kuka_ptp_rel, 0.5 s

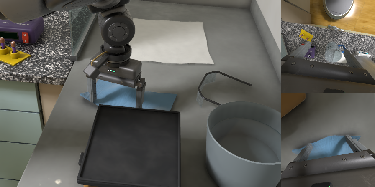R joints -7 115 -18 108 -59 16 121, 333 -620 26, 0 0 -100, 19 98 0, 110. L joints 149 -16 -124 81 -41 63 -162, 449 -85 272, 0 0 -100, 0 100 0, 110. Torso joints 693. Camera -335 -761 557, 80 10 -59, 16 -99 5

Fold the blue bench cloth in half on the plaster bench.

R: PTP_REL {A1 -0.17, A2 -1.42, A3 -0.95, A4 0.26, A5 0.61, A6 -1.73, A7 -0.17}
L: PTP_REL {A1 -0.01, A2 -0.18, A3 -0.05, A4 -0.22, A5 0.00, A6 0.14, A7 -0.02}
